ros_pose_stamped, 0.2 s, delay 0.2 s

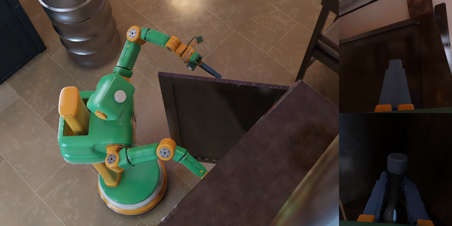R 670 -230 919, 98 13 -16, 13 -99 0, 27. L 503 144 1055, 79 -53 -30, 14 -32 94, 0. Camera 423 -767 2712, -7 41 -91, 100 -1 -8
right_pose: {position: {x: 0.6703, y: -0.2298, z: 0.9193}, orientation: {x: -0.761, y: -0.049, z: -0.645, w: 0.041}}
right_gripper: {position: 0.0267}
left_pose: {position: {x: 0.5032, y: 0.1437, z: 1.0553}, orientation: {x: 0.745, y: 0.311, z: 0.327, w: 0.491}}
left_gripper: {position: 0.0000}

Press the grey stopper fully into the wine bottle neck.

right_pose: {position: {x: 0.6697, y: -0.2287, z: 0.9131}, orientation: {x: -0.762, y: -0.049, z: -0.644, w: 0.042}}
right_gripper: {position: 0.0000}
left_pose: {position: {x: 0.5012, y: 0.1442, z: 1.0560}, orientation: {x: 0.745, y: 0.311, z: 0.327, w: 0.492}}
left_gripper: {position: 0.0002}
